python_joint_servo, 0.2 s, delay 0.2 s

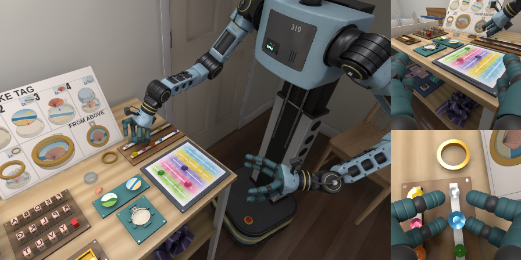R joints 28 11 -27 76 12 -58 106, 644 -140 857, 63 11 -77, 17 -99 -1, 21, tips 19 -18 109, 19 18 109, -19 19 109, -19 -19 109. L joints -47 36 7 116 -24 29 139, 383 241 925, 82 -57 -7, -57 -82 -2, 112, tips 19 66 131, 19 -66 131, -19 -66 131, -19 66 131. Torso joints 758. Base. Camera 762 541 1500, -38 -64 -66, -88 48 4
right.servo_j([0.490, 0.188, -0.476, 1.320, 0.203, -1.016, 1.850])
right.gripper.move(0.021)
right.move_thumb(0.019, -0.018, 0.109)
right.move_index(0.019, 0.018, 0.109)
right.move_middle(-0.019, 0.019, 0.109)
right.move_ring(-0.019, -0.019, 0.109)
left.servo_j([-0.822, 0.633, 0.120, 2.021, -0.424, 0.512, 2.433])
left.gripper.move(0.112)
left.move_thumb(0.019, 0.066, 0.131)
left.move_index(0.019, -0.066, 0.131)
left.move_middle(-0.019, -0.066, 0.131)
left.move_ring(-0.019, 0.066, 0.131)
torso.move(0.758)
base.move(0.000, 0.000, 0.000)

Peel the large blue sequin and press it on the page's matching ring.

right.servo_j([0.486, 0.183, -0.478, 1.298, 0.186, -0.992, 1.855])
right.move_middle(-0.019, 0.018, 0.109)
